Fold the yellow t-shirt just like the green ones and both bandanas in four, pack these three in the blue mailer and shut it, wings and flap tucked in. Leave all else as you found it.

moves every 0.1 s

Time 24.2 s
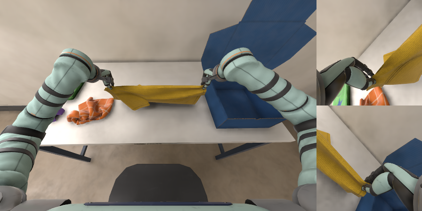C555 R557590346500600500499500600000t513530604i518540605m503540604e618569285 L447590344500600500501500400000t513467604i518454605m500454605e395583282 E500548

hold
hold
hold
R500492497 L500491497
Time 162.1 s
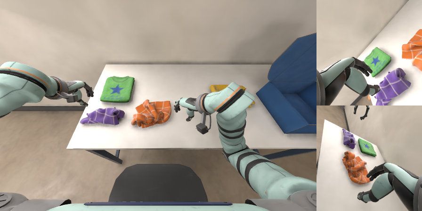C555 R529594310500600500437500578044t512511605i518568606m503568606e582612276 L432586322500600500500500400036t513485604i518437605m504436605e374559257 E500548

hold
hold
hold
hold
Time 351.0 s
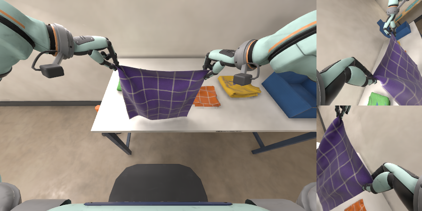C555 R543559328490598520454478586000t512532605i514543605m506538553e627542277 L469550327524594524434534433000t514467606i514456606m505462553e382553280 E500548

hold
hold
hold
hold
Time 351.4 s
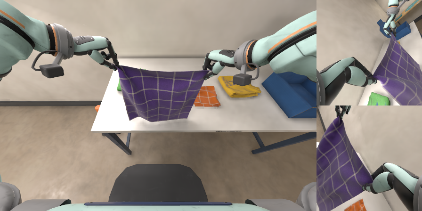C555 R543559328490598520454478586000t512532605i514543605m506538553e627542277 L469550327524594524434534433000t514467606i514456606m505462553e382553280 E500548

hold
hold
hold
hold
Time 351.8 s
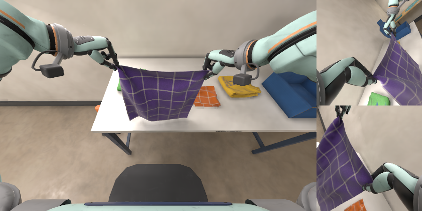C555 R543559328490598520454478586000t512532605i514543605m506538553e627542277 L469550327524594524434534433000t514467606i514456606m505462553e382553280 E500548

hold
hold
hold
hold
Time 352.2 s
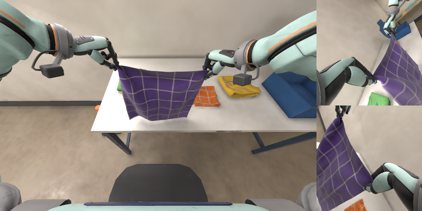C555 R543559328490598520454478586000t512532605i514543605m506538553e627542277 L469550327524594524434534433000t514467606i514456606m505462553e382553280 E500548

hold
hold
hold
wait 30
R501501503 L500503502499500501500
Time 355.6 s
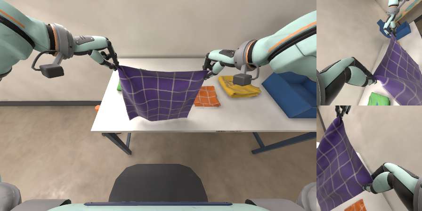C555 R543559328490598520454478586000t512532605i514543605m506538553e627542277 L469550327524594524434534433000t514467606i514456606m505462553e382553280 E500548

R501503507 L500509507
R501506512 L501513513499500502500
R501509517 L500515517498500503500
R501512522 L500515522498500502500
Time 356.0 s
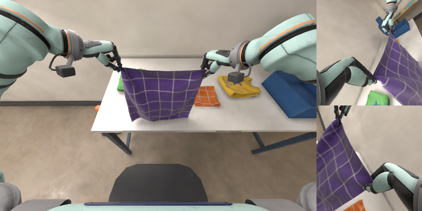C555 R543563333490598519454478586000t512532605i514543605m506538553e626545279 L469556333521595521433530433000t514467606i514456606m505462553e384556283 E500548

R501514525i505476488 L500515525498500502500
R500517525 L501516525498500503500e514514513
R500519523 L501518524498500503500
R500520522 L501520523498500502500
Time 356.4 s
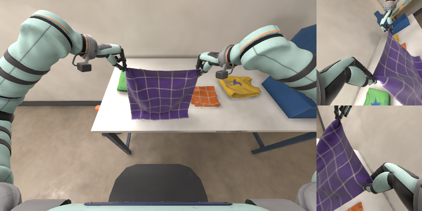C555 R543571345490598519454478586000t512532605i514543605m506538553e622553283 L469564345518597518431525432000t514467606i514456606m505462553e390562287 E500548

R500521521e491524508 L500521522498499503500
R500521521 L500521521498499503500
R500522521 L500521520498500503500
R500522521 L500521521498500503500
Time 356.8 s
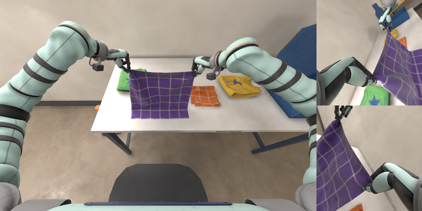C555 R543579353489598519454478586000t512532605i514543605m506538553e619562286 L469573353514598514431520431000t514467606i514456606m505462553e395566291 E500548

R500522521 L501522521498499502500
R500522520 L501521521498499502500
R500522520 L500521521498500503500
R500522521 L500521521
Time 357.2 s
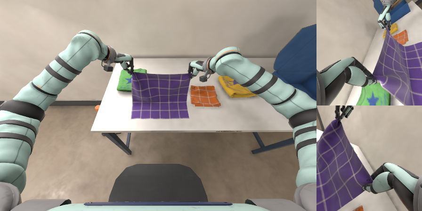C555 R543591364490598519454478586000t512532605i514543605m506538553e614569289 L469585364510599509430514430000t514467606i514456606m505462553e401570295 E500548

R500522520 L500521520499500502500
R499520518 L500520518498499502500
R500517516 L500518516499499502500
R500513513 L500513513500500502500
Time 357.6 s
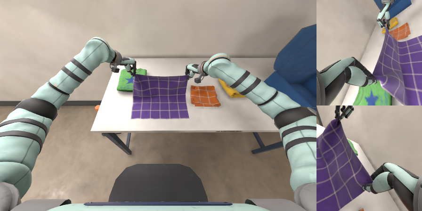C555 R543600372490598519454478586000t512532605i514543605m506538553e609574291 L469594372508600506430510429000t514467606i514456606m505462553e407572298 E500548

R500509509 L500509509500500501500
R500504504 L501504504
hold
hold
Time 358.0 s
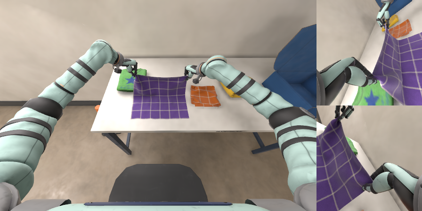C555 R543604376490598519454478586000t512532605i514543605m506538553e607575292 L469598376506600506430509430000t514467606i514456606m505462553e410573299 E500548

hold
hold
hold
hold
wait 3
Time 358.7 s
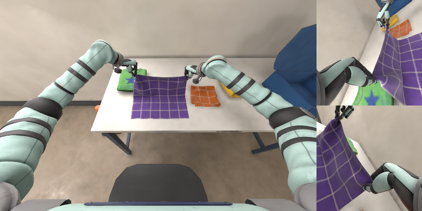C555 R543604376490597520454478586000t512532605i514543605m506538553e607575292 L469598376506600506430509429000t514467606i514456606m505462553e410573299 E500548

R501504498501501501500 L500504498
R502509498502501501500 L501511497
R502513497502502501500 L503515494
R503516494503503501500 L503518491
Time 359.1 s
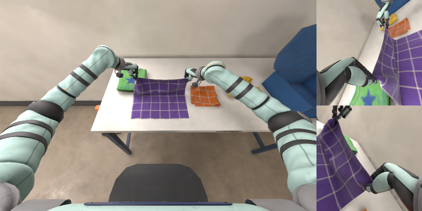C555 R544609375489597522457475587000t512532605i514543605m506538553e607578290 L470603374506600506430509430000t514467606i514456606m505462553e409576298 E500548

R502517489504502502500 L502519486
R502516484505502502500 L501518481501500499500
R502515480505502502500 L500517476502500498500
R501515477505501502500 L500517474502500498500
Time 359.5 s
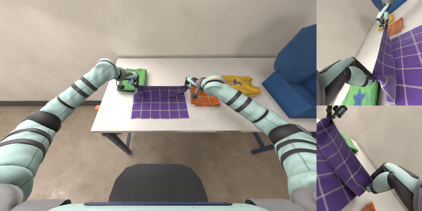C555 R545616370487595529460468586000t512532605i514543605m506538553e610586282 L471611367508599508430511430000t514467606i514456606m505462553e405582292 E500548

R501514476505501502500 L500517474501500498500e492518481
R501514476504501502500 L501517474501500498500
R501514477504501502500 L501517475
R501514479504502502500 L500517476501500499500
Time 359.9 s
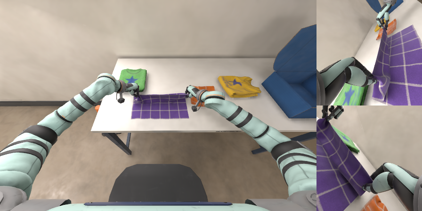C555 R546624359484592536463461584000t512532605i514543605m506538553e613594271 L471620355510599511430515430000t514467606i514456606m505462553e401590283 E500548

R500513480504502502500 L500517476
R500513480503501501500 L500517476
R500512482503501501500 L500515478500500499500
R501510484503501501500 L500514481501500499500
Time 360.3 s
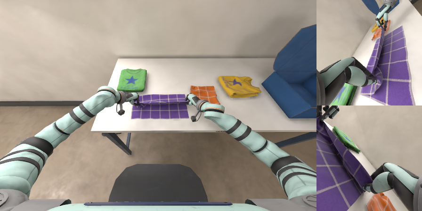C555 R546630351483590541466456583000t512532605i514543605m506538553e612602261 L471628346511599512431516430000t514467606i514456606m505462553e398596275 E500548

R501508487503501501500 L500511484
R500506490 L500508488
R500502494 L500504493
hold
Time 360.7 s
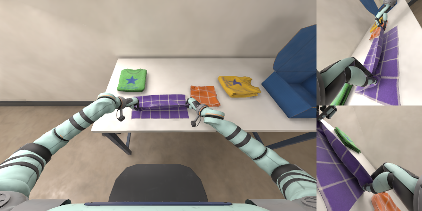C555 R546632348483589543466454582000t512532605i514543605m506538553e611605255 L472631342512599512431517430000t514467606i514456606m505462553e397598270 E500548

hold
hold
hold
hold
hold
R500499499
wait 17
R500499499502501501500 L500499498503498498500
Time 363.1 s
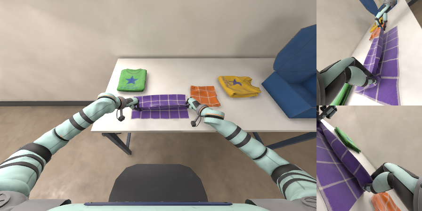C555 R546632348483589543466454582000t512532605i514543605m506538553e611605255 L472631342512599512431517430000t514467606i514456606m505462553e397598270 E500548

R500500498503501501500 L499500497505496496500
R499500496504502501500 L498500496507494496500
R499500496505502502500 L499501494508493495500
R500501496505502502500 L499501493510491493500
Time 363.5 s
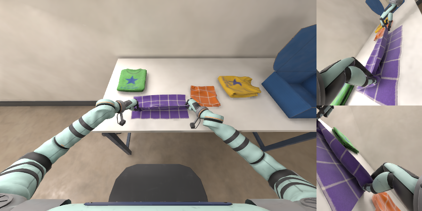C555 R546632347482586548469448580000t512532605i514543605m506538553e609608251 L471632341517596522438528427000t515467606i514456606m505462553e398604262 E500548

R500501495506503502500 L499502493511490493500
R500501495506503502500 L499502494512490493500
R500501496506503501500 L499502494512490493500
R500502496506503502500 L499502493511489493500
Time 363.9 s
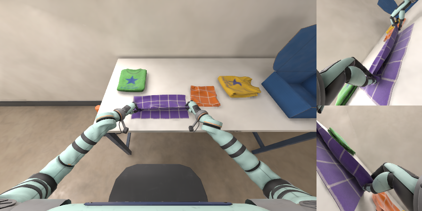C555 R546633346482581556474441576000t512532605i514543605m506538553e604614244 L471633339522588541453547425000t515466605i514457606m505462553e405614247 E500548

R500502495506503502500 L499502493511489493500
R500501495506503502500 L499502494511491494500
R500501496505503501500 L499502494510492495500
R500501497504502501500 L499502495508493496500
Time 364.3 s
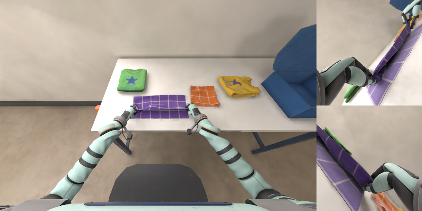C555 R546635345482575563479434572000t512532605i514543605m506538553e597618237 L471634337523579557469562428000t515466605i514457605m505462553e417621232 E500548

R500500498503501501500 L500501497506494497500
R500499499502501500500 L500500498503497498500
hold
hold
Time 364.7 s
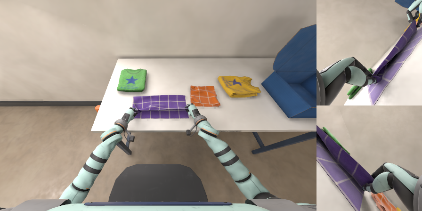C555 R546635345482573566481432571000t512532605i514543605m506538553e594619235 L470634336523575562475566430000t515466605i514457605m505462553e422623228 E500548

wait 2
Rt503523490i504480490 Lt501478490i504520490m500500501
R500498498t502510495i501493496m500499504 L500498498t499491495i501507496m500501504
Rt501496498i499509500m500498507 L499497497t498506499i499492500m500500505
R501497499t501490499i499513500m500500505 L499497497t498511499i499487500m500501507
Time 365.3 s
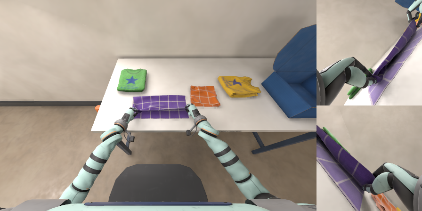C555 R546635344483573566481432571000t512532604i514545605m506536557e594619235 L470634336523575562475566430000t514467605i514455605m505463556e422623227 E500548

R501497499t501489500i499514500m500500502 L499498497t498513500i499486500m500501506
R501497498t500492501i499508500m500500502 L499498496t499508500i499491500
R500497498t500497500 L499498497i500497500
L499498498
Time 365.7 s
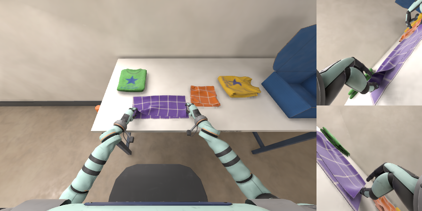C555 R546634344483573566480432571012t513522604i513557605m506536560e595619235 L470634335523575562475566430013t513478604i513443605m505464562e422622226 E500548

R500498499m500500502 Li500501500
hold
Lt500499500
hold
L499499498
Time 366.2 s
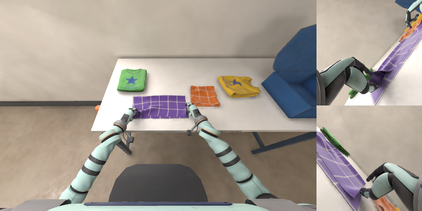C555 R546634344482573566480432571012t513522604i513557605m506536562e595619235 L470633335523575562475566430012t513478604i513443605m505464562e421622226 E500548

R504498498 L496498497
R508496497499500500500 L492498495499501500500
R513495496 L487497494498502501500
R517493495498499500500 L483496493497503502500
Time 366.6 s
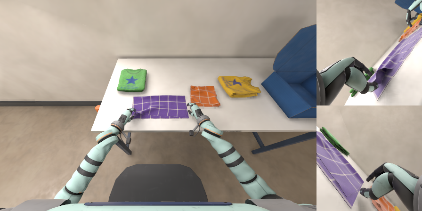C555 R550633343482574565480433571012t513522604i513557605m506536562e598617234 L466633333523576561473565429012t513478604i513443605m505464562e416621225 E500548

R517491495495496498500 L482494495495504502500
R515489496492492496500 L483492498493505503500
R513488497490490496500 L483490499492506504500
R512486497490490496500 L483487499491506505500
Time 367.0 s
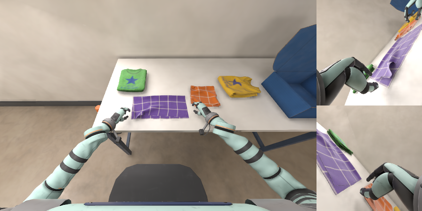C555 R557629341480581555470442576012t513522604i512557605m506536562e616604241 L459631332524582551465557425012t513478604i513443605m505464562e400612230 E500548

R511484496490490496500 L484484499491505505500
R509483496489490496500 L484483499491505504500
R506485497491492497500 L488485500493504503500
R505488498494495497500 L492489500495503502500
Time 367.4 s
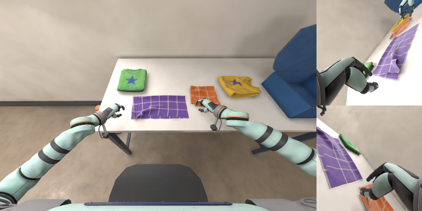C555 R560624339478589539457455578012t513522604i512557605m506536562e630583251 L452625331521590539456544422012t513478604i513443605m505464562e387600239 E500548

L496493499
R500497499499499500500
R500498498
hold
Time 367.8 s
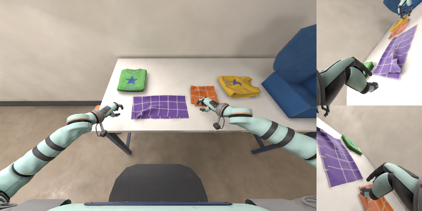C555 R561622339479591536454458578012t513522604i512557605m506536562e631578253 L451623331521591537455542421012t513478604i513443605m505464562e384597240 E500548

hold
hold
R499499500 L500499500
L500500500
hold
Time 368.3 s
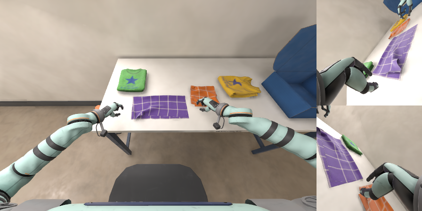C555 R561622339479591536454458578012t513522604i512557605m506536562e631578253 L451624331521591537455542421012t513478604i513443605m505464562e385597240 E500548

hold
hold
B504498500
B515493500
L501499502 B528486499
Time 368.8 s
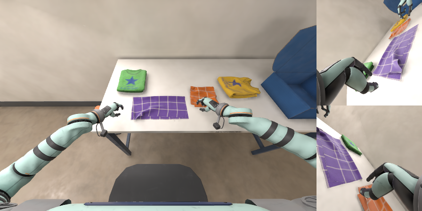C554 R561622340479591537454458578012t513522604i512557605m506536562e632579256 L452623332521590537455543422012t513478604i513443605m505464562e386598243 E500548

B535483499
L503501506 B534483499
B525488500
hold
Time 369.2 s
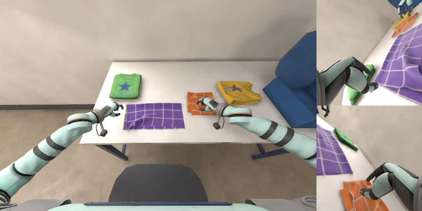C555 R561623338478591536455458579012t513522604i512557605m506536562e630578252 L451624331521591536455541421012t513478604i513443605m505464562e384597239 E500548

hold
hold
hold
hold
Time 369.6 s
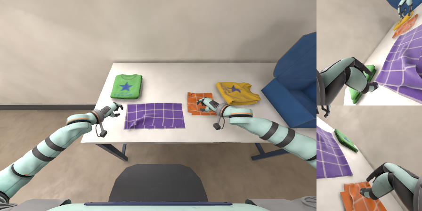C555 R561621340479591537454458578012t513522604i512557605m506536562e632578255 L451623332521590537455543422012t513478604i513443605m505464562e385597242 E500548

hold
hold
hold
hold
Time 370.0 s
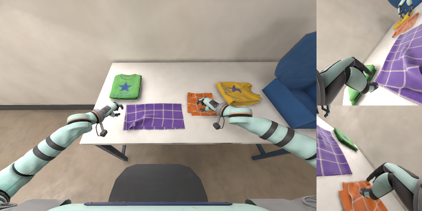C555 R561622339479591536454458578012t513522604i512557605m506536562e631578252 L451624331521591537455542421012t513478604i513443605m505464562e384597240 E500548

hold
R494497502499497499500t500495500i500504500 L505497499499503501500t500504500i500496500
R486495504498493498500t500490500i500510500 L510495497498507502500t500510500i500490500
R479494505496490496500t500490500 L513493495496510503500t500512500i500489500
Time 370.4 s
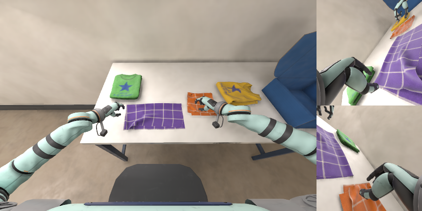C555 R558621340478592534450460577019t513518604i512561605m506536562e631576257 L453623331521591534450540423017t512481604i513439605m505464562e383595243 E500548

R474492506495488495500i500506500 L517492493495512504500
R470492507495486495500 L520492492495514505500
R466493507494484495500 L522493491494516506500
R465494507494484494500 L524495491494517506500
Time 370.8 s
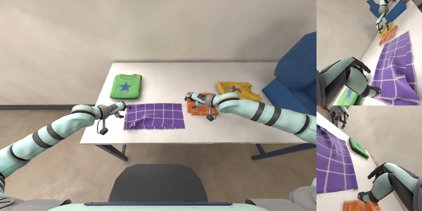C555 R545619343480595522432470567028t513511604i512567605m506536562e626567274 L462620327520595523433530432030t512490604i513432605m505464562e381587255 E500548

R465495507494484494500 L525496491494517506500
R464496507494483495500 L526496491494517505500
R463497506495483494500 L527497491494517505500
R461498506496484494500 L530499490496517506500
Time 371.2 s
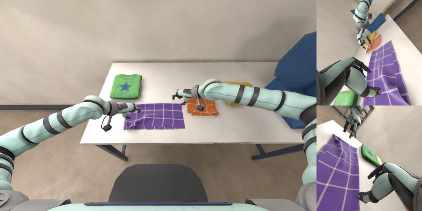C555 R531619346484598511417480552028t513511604i512567605m506536562e614561291 L471620324516598511417520447030t512490604i513432605m505464562e385582269 E500548

R460500506497485494500 L532500490497517506500
R459503506498484494500 L534502490498517506500
R458505506498484495500 L534505490498517505500
R460508505499485495500 L533508491498517505500e531507526
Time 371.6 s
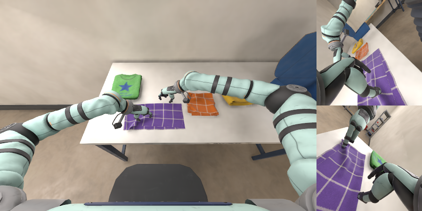C555 R513620348492600503405491530028t513511604i512567605m506536562e596563304 L486621320508600504405509470030t512490604i513432605m505464562e395583282 E500548

R464510504499485494500 L529510491498517506500e531507523
R473511503499486495500 L522511492499515505500
R481513502500488497500 L516513494499513504500
R488517500500491498500 L510516496500509502500
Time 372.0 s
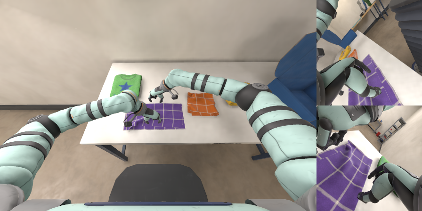C555 R498627350499600500400499506028t513511604i512567605m506536562e579568308 L497628316500600500400500496030t512490604i513432605m505464562e407586290 E500548

R494518499500494499500 L505518497500505501500
R498510499501496500500 L502511498
R500502499 L501502499500501500500
hold
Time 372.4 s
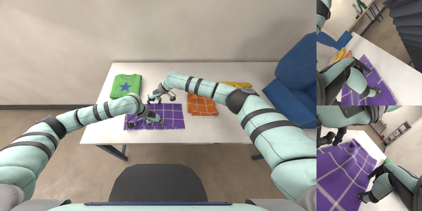C555 R497632351500600500400500499028t513511604i512567605m506536562e575572308 L499633316499600500400499501030t512490604i513432605m505464562e409588290 E500548

L500499499
L500499499
hold
hold
R501498499
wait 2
R500503499 L500502499
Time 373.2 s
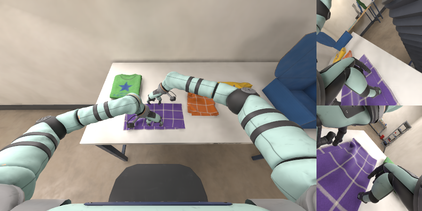C555 R497632351500600500400500499028t513511604i512567605m506536562e575571308 L499633316499600500400499501030t512490604i513432605m505464562e409589290 E500548

R500507498 L500506499
R500508498 L500507499500501500500
R500508499 L500507498
R500508499 L499507498
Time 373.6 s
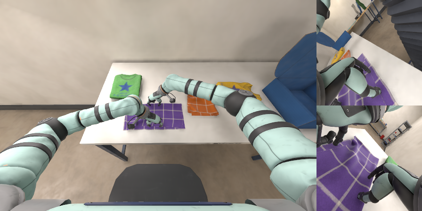C555 R497636351500600500400500499028t513511604i512567605m506536562e574574307 L499637315499600499400499502030t512490604i513432605m505464562e409590289 E500548

R500508498 L499506499501501500500
R501504498 L500503499
R501500499 L500501499
hold
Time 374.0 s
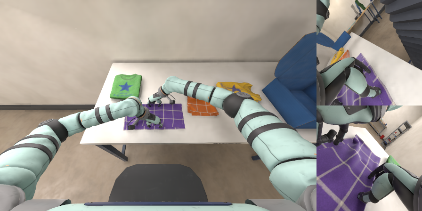C555 R497638351500600500400500499028t513511604i512567605m506536562e573576307 L498639316500600500400500503030t512490604i513432605m505464562e410591289 E500548

hold
Rt500504500i500497500 Lt500496500i500503500
Rt500506500i500495500 Lt500494500i500505500
hold
Rt500505500i500495500 Lt500495500i500505500
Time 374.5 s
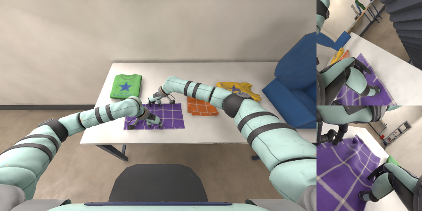C555 R497638351500600500400500499023t513515604i512564605m506536562e573576307 L498638316499600500400499503025t512487604i512435605m505464562e410591289 E500548

Ri500495500 Lt500495500i500505500
Rt500504500i501495500
Ri501495500 Lt500496500i500505500
Rt500504500i500495500 Lt501496500
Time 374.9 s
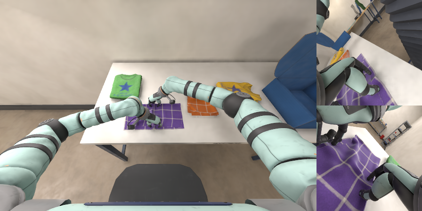C555 R497638351500600500400500499018t513518604i513560605m506536562e573576307 L498638316499600500400499503021t512484605i512439605m505464562e410591289 E500548

Rt500504500i500495500 Lt501495500i501505500
Rt500504500i500495500
Rt500504500i500495500 Lt500495500i500505500
Rt500504500i500494500 Lt500495500
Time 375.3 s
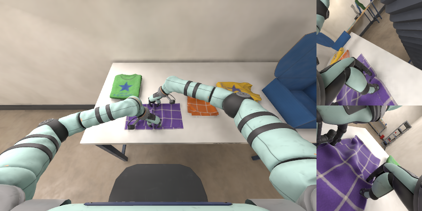C555 R497638351500600500400500499012t513521604i512556606m506536562e573576307 L498638316499600500400499503015t512481605i513443605m505464562e410591289 E500548

Rt500504500i501494500 Lt500495500i500504500
Rt500504500i501494500 Lt500494500i500505500
Rt500504500i501493500 Lt501494500i501505500
Rt500504500i501493500 Lt501494500i501505500
